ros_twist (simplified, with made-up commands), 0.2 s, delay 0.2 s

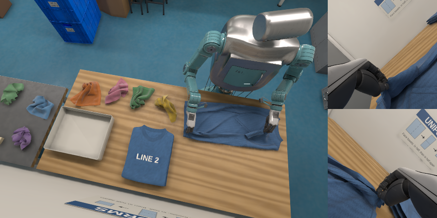R 490 -263 846, 32 0 -95, 95 0 32, 0, tips 14 47 121, 22 54 124, 4 56 124. L 403 212 879, 45 0 -89, -89 0 -45, 0, tips 17 -43 123, 21 -56 125, 6 -53 124. Base. Camera 816 -358 1982, -36 -8 -93, -20 98 -1

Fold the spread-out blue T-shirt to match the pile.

right_twist: {linear: {x: -0.038, y: -0.006, z: -0.035}, angular: {x: 0.00, y: -0.09, z: 0.00}}
right_gripper: {position: 0.000}
right_thumb: {thumb_x: 0.000, thumb_y: 0.000, thumb_z: 0.000}
right_index: {index_x: 0.000, index_y: 0.000, index_z: 0.000}
right_middle: {middle_x: 0.000, middle_y: 0.000, middle_z: 0.000}
left_twist: {linear: {x: -0.094, y: -0.006, z: -0.066}, angular: {x: 0.01, y: -0.08, z: 0.00}}
left_gripper: {position: 0.000}
left_thumb: {thumb_x: 0.000, thumb_y: 0.000, thumb_z: 0.000}
left_index: {index_x: 0.000, index_y: 0.000, index_z: 0.000}
left_middle: {middle_x: 0.000, middle_y: 0.000, middle_z: 0.000}
cmd_vel: {linear: {x: 0.000, y: 0.000}, angular: {z: 0.00}}
